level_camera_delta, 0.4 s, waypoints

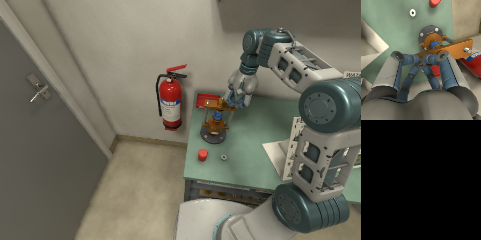R 236 495 497, 0 100 0, -33 0 95, 20, tips 0 -19 157, 19 0 157, 0 20 157, -20 0 157. Base. Camera 1559, 0 78 63, 100 0 0

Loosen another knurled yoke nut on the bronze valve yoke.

R500500500500388500485t500514494i480500490m500481490r518500491 B500500500
